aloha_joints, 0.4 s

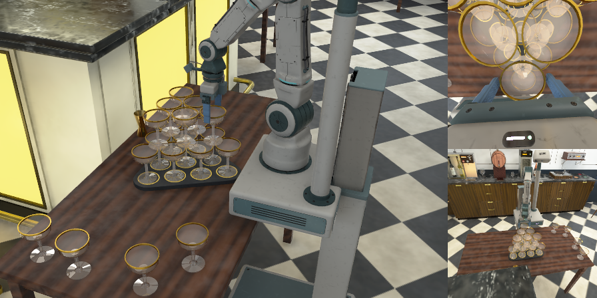R joints 19 -2 4 141 1 40 -17, 335 -73 247, 1 0 -100, 3 -100 0, 97. Torso joints 596. Base. Camera -194 1251 1015, 29 -79 -54, -94 -35 1
[0.337, -0.028, 0.071, 2.465, 0.011, 0.697, -0.305, 0.88, 0.596, 0.000, 0.000, 0.000]

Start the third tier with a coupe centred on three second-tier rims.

[0.304, -0.099, 0.108, 2.409, 0.020, 0.824, -0.241, 0.96, 0.596, 0.000, 0.000, 0.000]
